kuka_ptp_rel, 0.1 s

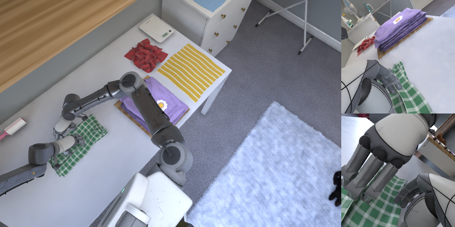R joints 74 38 -88 84 111 -37 -45, 653 -33 56, 0 2 -100, 1 100 2, 53, tips 13 16 134, 25 85 136, 6 86 135, -11 87 132. L joints 92 36 -129 99 19 7 62, 556 -6 66, 0 -2 -100, -3 100 -2, 54, tips 13 -16 134, 25 -86 135, 6 -86 135, -12 -86 131. Torso joints 713. Base. Camera 51 -51 1250, 21 -36 -91, -75 -66 9

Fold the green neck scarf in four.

R: PTP_REL {A1 -0.43, A2 -0.62, A3 -0.01, A4 -1.00, A5 0.69, A6 0.09, A7 -1.41}
R: GRIP(53.7)
L: PTP_REL {A1 -0.75, A2 -0.97, A3 0.24, A4 -0.94, A5 0.10, A6 -0.17, A7 -0.14}
L: GRIP(54.0)
